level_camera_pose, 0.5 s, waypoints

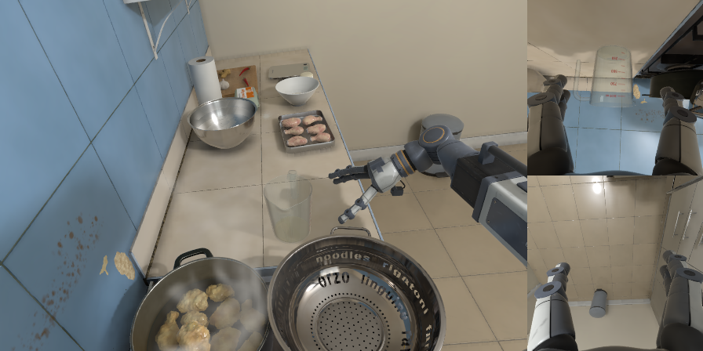R 732 494 775, 0 100 0, -100 0 -2, 126, tips 0 -75 146, 12 74 147, -12 74 147. L 119 559 618, -85 53 4, -5 0 -100, 126, tips 0 75 145, 12 -74 147, -12 -74 147. Camera 676, -7 61 79, 99 12 0
R683624444500600500400500498126t500500500i500500500m500500500 L530640405415553504495500400126t500500500i500500500m500500500

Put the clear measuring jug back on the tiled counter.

L531639405415553502497499400126i500501500
